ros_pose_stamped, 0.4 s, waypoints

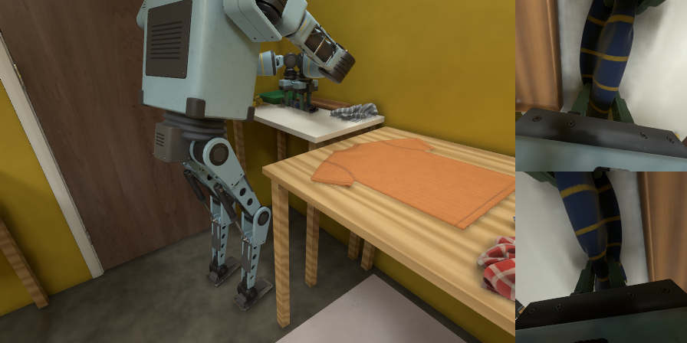R 489 -61 817, 0 1 -100, 95 -32 0, 23. L 529 56 816, -1 0 -100, -94 33 0, 35. Base. Camera -597 -796 1127, 63 63 -44, 69 -73 -6
right_pose: {position: {x: 0.4889, y: -0.0612, z: 0.8172}, orientation: {x: -0.814, y: -0.581, z: -0.001, w: 0.003}}
right_gripper: {position: 0.0233}
left_pose: {position: {x: 0.5285, y: 0.0558, z: 0.8156}, orientation: {x: 0.579, y: -0.815, z: -0.001, w: 0.002}}
left_gripper: {position: 0.0353}
base: {forward: 0.0000, left: 0.0000, turn_left: 0.000}

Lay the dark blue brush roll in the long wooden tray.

right_pose: {position: {x: 0.4892, y: -0.0615, z: 0.8163}, orientation: {x: -0.814, y: -0.580, z: -0.001, w: 0.002}}
right_gripper: {position: 0.0224}
left_pose: {position: {x: 0.5287, y: 0.0559, z: 0.8154}, orientation: {x: 0.579, y: -0.815, z: -0.001, w: 0.003}}
left_gripper: {position: 0.0313}
base: {forward: 0.0000, left: 0.0002, turn_left: 0.000}
